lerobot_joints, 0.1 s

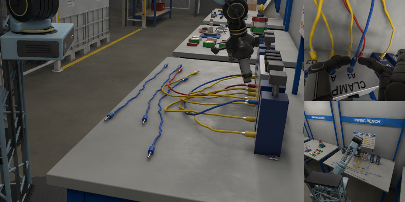R joints 35 46 30 97 -8 26 -92, 828 -105 928, 32 23 -92, 9 96 27, 19, tips 0 -22 158, 30 122 159, 0 20 160, -30 120 162. Torso joints 522. Base. Camera 367 -1426 1293, 9 94 -33, 100 -8 4
{"j1.pos": 35.3, "j2.pos": 46.2, "j3.pos": 30.3, "j4.pos": 97.1, "j5.pos": -7.8, "j6.pos": 26.3, "j7.pos": -92.0, "grip.pos": 12, "thumb_x.pos": 0.0, "thumb_y.pos": -22.4, "thumb_z.pos": 158.1, "index_x.pos": 30.3, "index_y.pos": 121.7, "index_z.pos": 159.3, "middle_x.pos": 0.0, "middle_y.pos": 19.7, "middle_z.pos": 160.5, "ring_x.pos": -30.3, "ring_y.pos": 119.5, "ring_z.pos": 161.6, "t1.pos": 522.0, "forward.pos": 0.0, "left.pos": 0.0, "turn_left.pos": 0.0}

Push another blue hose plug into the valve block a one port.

{"j1.pos": 35.3, "j2.pos": 46.3, "j3.pos": 30.3, "j4.pos": 97.0, "j5.pos": -7.8, "j6.pos": 26.3, "j7.pos": -92.0, "grip.pos": 12, "thumb_x.pos": 0.0, "thumb_y.pos": -22.0, "thumb_z.pos": 158.3, "index_x.pos": 30.3, "index_y.pos": 124.3, "index_z.pos": 156.9, "middle_x.pos": 0.0, "middle_y.pos": 19.8, "middle_z.pos": 160.4, "ring_x.pos": -30.3, "ring_y.pos": 124.5, "ring_z.pos": 157.6, "t1.pos": 522.0, "forward.pos": 0.0, "left.pos": 0.0, "turn_left.pos": 0.0}
